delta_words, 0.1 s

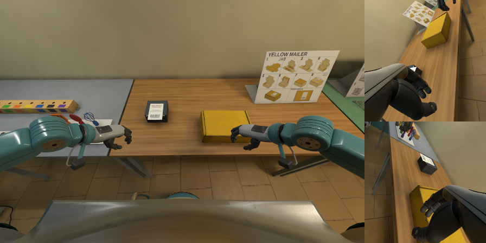R 239 459 215, 0 100 0, -71 0 71, 35, tips 15 22 124, 21 72 125, 4 72 125. L -241 460 213, 0 100 0, -70 0 -71, 20, tips 15 -29 124, 21 -64 125, 4 -64 125. Base. Head 0 55. Camera 592, 0 82 58, 100 0 0

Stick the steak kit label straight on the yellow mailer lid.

R right 1 tipaway 0 open 1t500500500i500500500m500501500 L right 1 tipaway 0 open 1t500500500i500499500m500500500 B504546503
